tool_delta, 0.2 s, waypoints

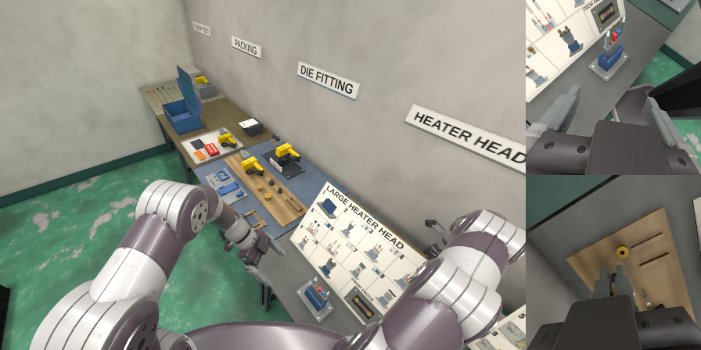R 595 771 345, 0 100 -1, -95 0 -31, 10. L 34 669 291, 63 72 -30, -43 0 -90, 94. Base. Camera 820, 0 69 73, 100 0 0

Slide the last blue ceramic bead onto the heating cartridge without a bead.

R500508461500500499499 L500500500500500500500 B500500500
